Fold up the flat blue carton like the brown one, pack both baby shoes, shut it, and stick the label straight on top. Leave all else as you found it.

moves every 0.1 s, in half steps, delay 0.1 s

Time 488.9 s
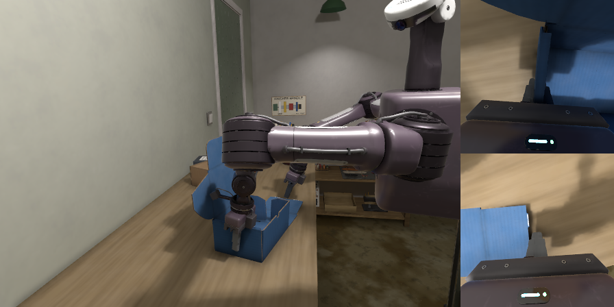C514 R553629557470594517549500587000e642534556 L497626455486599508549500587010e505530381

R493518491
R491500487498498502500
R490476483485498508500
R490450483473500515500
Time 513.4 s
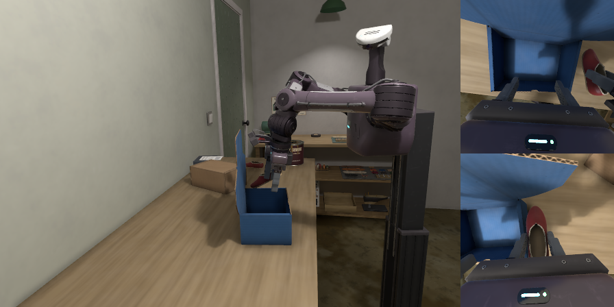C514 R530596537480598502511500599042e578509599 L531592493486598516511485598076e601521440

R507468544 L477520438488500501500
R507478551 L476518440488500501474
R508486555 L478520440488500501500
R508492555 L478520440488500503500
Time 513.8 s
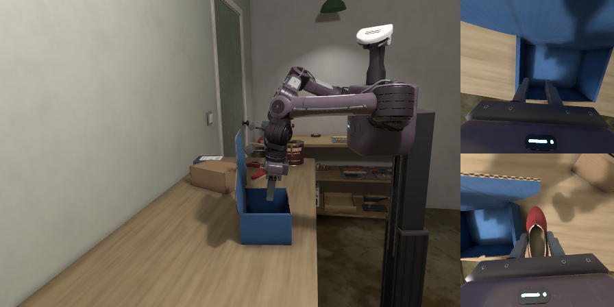C514 R531590548480598502511500599041e578503612 L524598477485599507511495599034e600521440

R507494548 L480526442488500503500
R507496527 L490546463
R505496510 L499564488
L504574500e483514508
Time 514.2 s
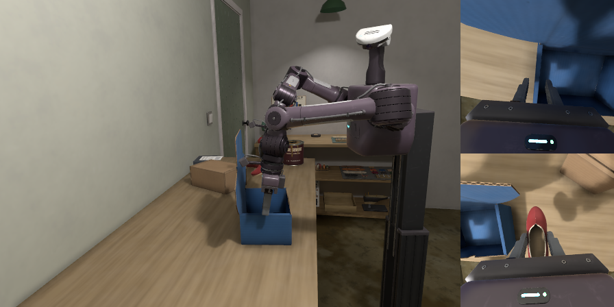C514 R532589555480598502511500599041e579502618 L521606469485599502511500599034e600523440

R502498502 L502570504
L502540504
L504510504
hold
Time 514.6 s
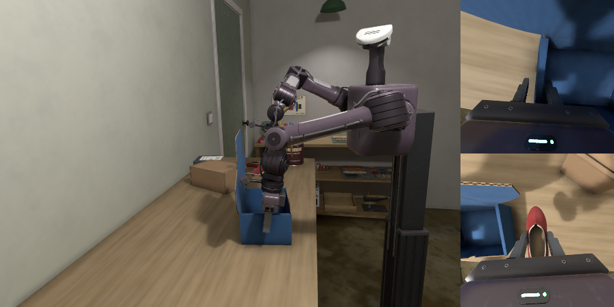C514 R532589555480598502511500599041e579502618 L521618469484599502511500599034e598526441

L504496504500500500474
hold
hold
hold
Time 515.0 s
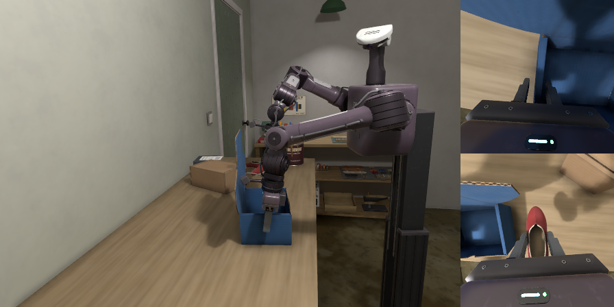C514 R532589555480598502511500599041e579502618 L521618469484599502511500599017e598526441

hold
hold
L503498508
L508496537500500500497
L511496569
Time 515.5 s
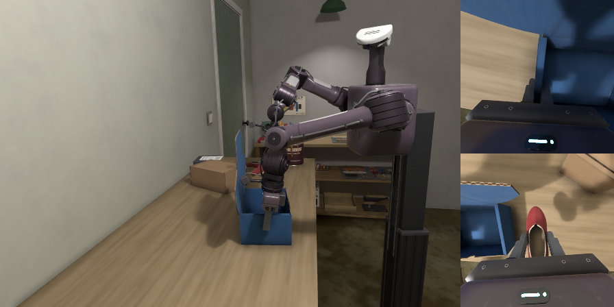C514 R532589554480598502511500599041e579502618 L521618470484599502511500599010e597526441

L513498583
L513498587
L513498583
L513496581e461488534
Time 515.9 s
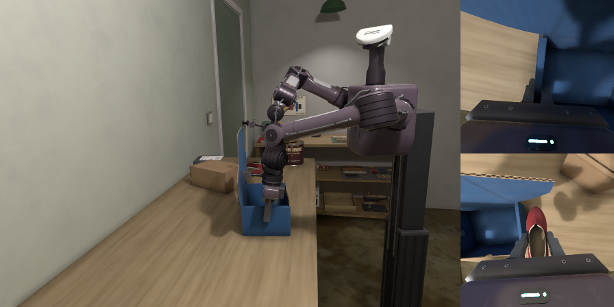C514 R532589555480598502511500599041e579502618 L523618488484599502511500599010e590525446

Re501498490 L515498581
L515498583500502500500
L515498583
L512498579
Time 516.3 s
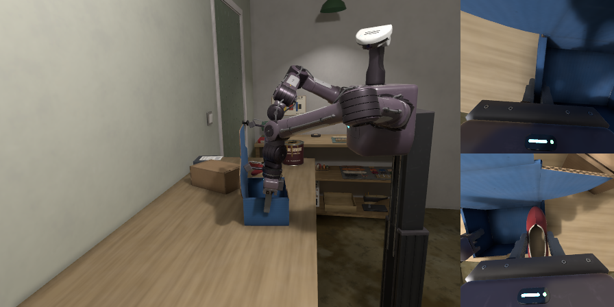C514 R532589554480598502511500599041e579502617 L526618506485599502511500599010e582523454

L507496550
hold
L504498500
hold
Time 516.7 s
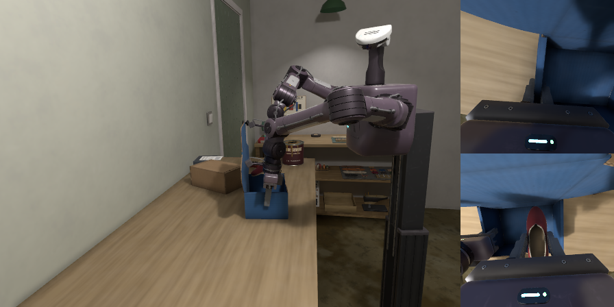C514 R532589555480598502511500599041e579502617 L527618514485599502512500599010e579523457

hold
hold
R503498508 L503496506
R503500510 L503496508
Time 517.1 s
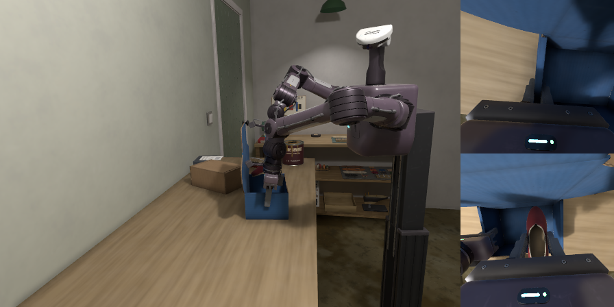C514 R532589554480598502511500599041e579502617 L527618514485599502512500599010e579523457

hold
R502498504
hold
hold
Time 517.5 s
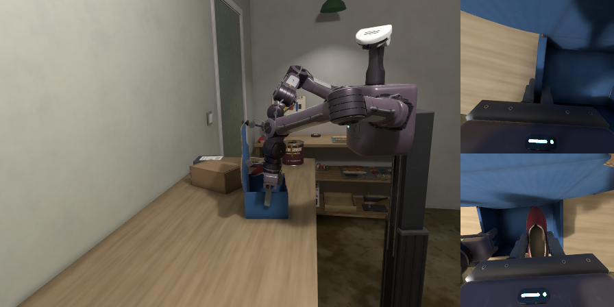C514 R532589555480598502511500599041e579502618 L527618515485599502512500599010e579523458

L502496502500500500524
hold
hold
hold
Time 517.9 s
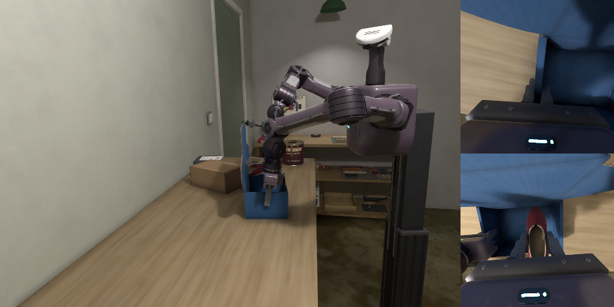C514 R532589555480598502511500599041e579502618 L527618514485599502512500599010e579523458

L504498502
hold
R504504502 L504490502
R506528501500502500500 L502460502
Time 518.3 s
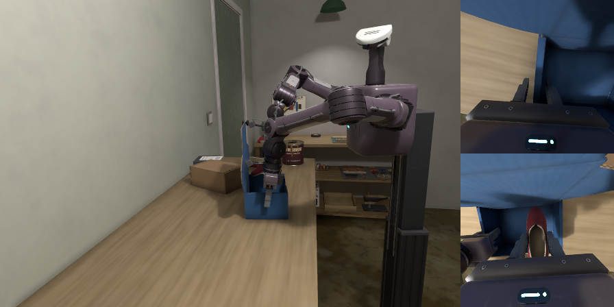C514 R532589555480598502511500599041e579502618 L527617514485599502512500599034e579523458

R508552501 L500428500500500500540
R506566499 L502416498500500500540
R504574500 L505422487502500500540e523458490
R502574500 L508442461508500499540e541468469
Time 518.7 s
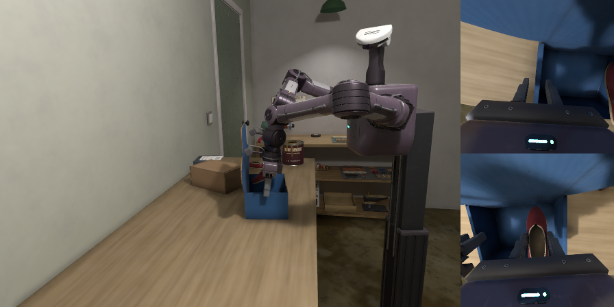C514 R533602555480598503512500599041e576509616 L527602514485599502512499599034e584516455

R502568500 L513460436512500499540e555494450
R502556500 L516472424514500499500e559514446
R504546500 L516474424514500499500e557520452
R506538501 L516474428514500499500e554520460
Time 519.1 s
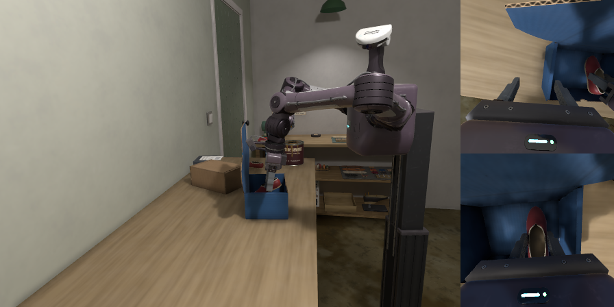C514 R532616554480598502512500599041e573517614 L529594499485598512512490599074e598517443

R511530505 L514476438512500499500
R513526505 L509484467506500499500
R511526505 L503494494
R510524503 L500498504
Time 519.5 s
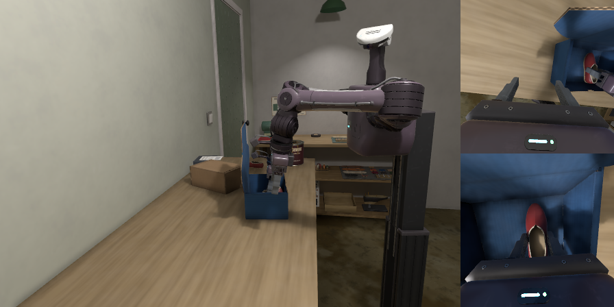C514 R534624554480598502512500599041e572521614 L531590488486597519512482598076e605520438

R508518501
R506508501 L502498502500500500500
hold
hold
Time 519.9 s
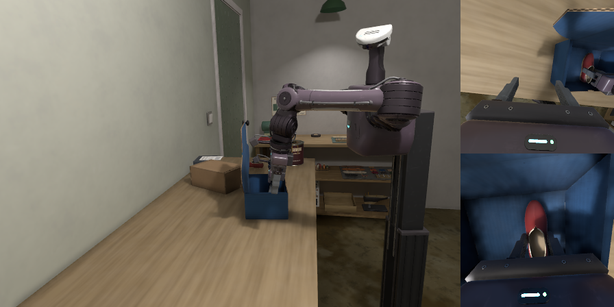C514 R535627554480598502512500599041e572522614 L531590488486597519512483598076e604520438

L504498502
hold
hold
R502500502
R502502502500500500516
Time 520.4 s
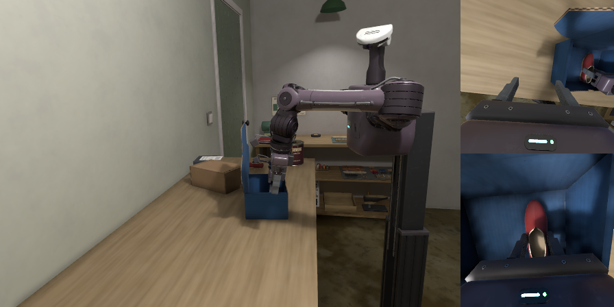C514 R535627554480598502512500599041e572522614 L531590488486597519512483598076e605520438

hold
R502502502
hold
hold
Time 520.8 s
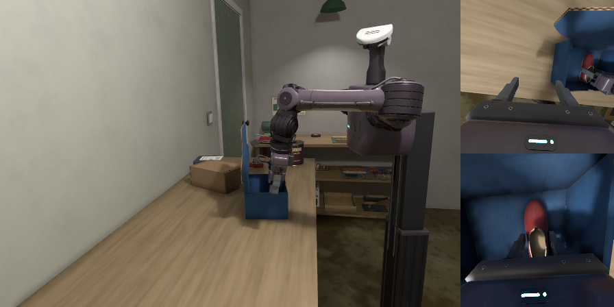C514 R535628554480598502512500599057e572523613 L531590488486597519512483598076e605520438

hold
hold
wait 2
R502498502
hold
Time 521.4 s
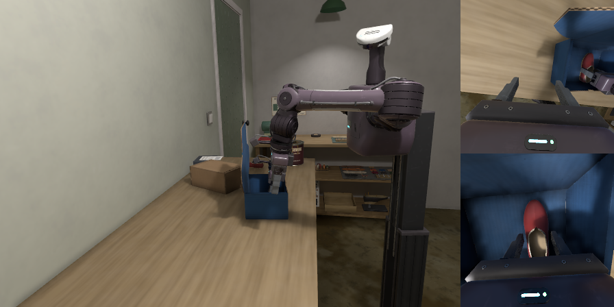C514 R535628554480598502512500599057e572522613 L531590488486597519512483598076e605520438

hold
R502464502
R502426502500502500522
R501396506e515440510
R504388518500502500500e520434520
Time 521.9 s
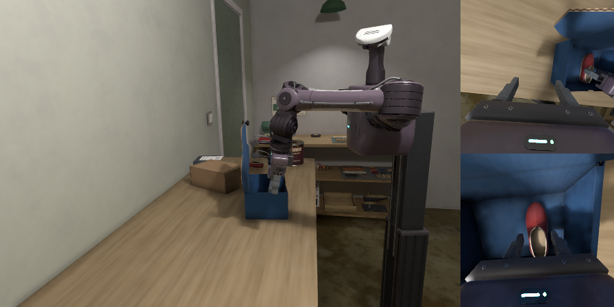C514 R535617554480598502513500599057e574514616 L531590488486597519512483598076e605520438

R510410555498508500500
R516444597496512498500
R519470621496514498500
R520486629496514498500
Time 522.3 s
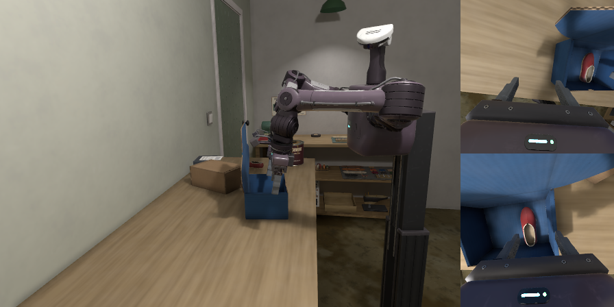C514 R537600565480598502518502598079e578506629 L531590487486597519512482598076e605520438

R522494628496514498500e546496608
R523494626496514498500
R521494624496514498500
R517496625498514500500
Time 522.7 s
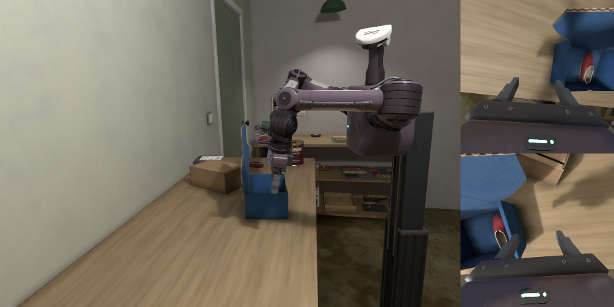C514 R541598597481598500530506595079e593506660 L531590488486597519512483598076e605520438

R506496628500512500500e564514574
R492498630502510500500e558514558
R484500630502510500500e551518547
R479502629504508500500e542522538
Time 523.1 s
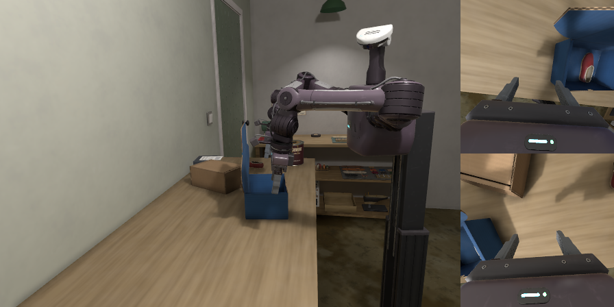C514 R542597622481598501537506593079e604509673 L531590488486597519512483598076e605520438

R479502627504506500500e535518528
R479502627504508500500e528514521
R479500625504508500500e520512514
R479500625504506500500e511510509
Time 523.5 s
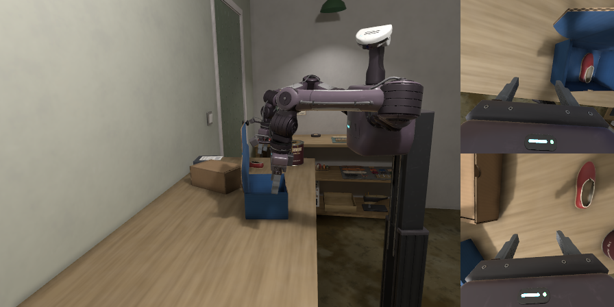C514 R536598654482598504544504590079e615514681 L531590488486597519512483598076e605520438

R477500627504506502500
R477502625504508502500e494516503
R479512623504508500500e484520498
R482528613504506500500e475524495
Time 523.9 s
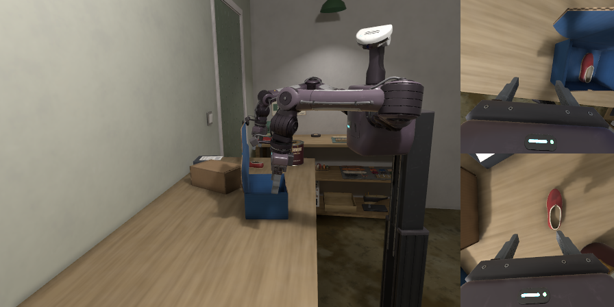C514 R531599682483598507548502588079e616518683 L531590488486597519512483598076e605520438

R488566574e474540497
R495594531502502502500e474552499
R501568506e482536498
R502522498502500502500e490514497
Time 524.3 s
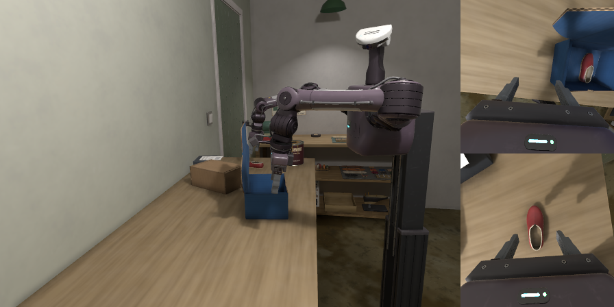C514 R529615697484598509550500586079e612526683 L531590488486597519512483598076e605520438

hold
hold
hold
hold
